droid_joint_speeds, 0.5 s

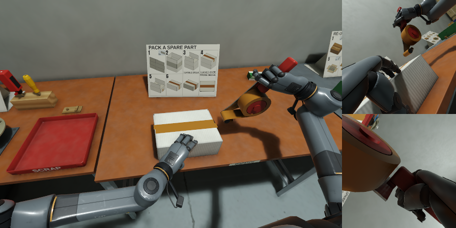R joints -3 43 24 81 -35 69 10, 543 -470 1147, 98 15 14, -19 94 29, 0, tips 30 72 98, 26 74 119, 6 31 74, -11 24 74. L joints 42 35 -91 106 -52 -41 106, 417 -160 901, 44 -49 -75, -51 55 -66, 88, tips 17 6 124, 28 -99 125, 6 -99 124, -17 -100 121. Torso joints 687. Base. Head -14 46. Camera 127 -20 1444, 68 -17 -72, -25 -97 0

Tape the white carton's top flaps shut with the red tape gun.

[0.20, -0.20, -0.11, -0.73, 0.25, 0.44, -0.28, 1.00, 0.000, 0.000, 0.000, 0.000, 0.000, 0.000, 0.000, 0.000, 0.000, 0.000, 0.000, 0.000, 0.00, 0.00, 0.00, 0.00, 0.00, 0.00, 0.00, 0.24, 0.000, 0.000, 0.000, 0.000, 0.000, 0.000, 0.000, 0.000, 0.000, 0.000, 0.000, 0.000, -0.001, 0.000, 0.000, 0.000, 0.00, 0.00]
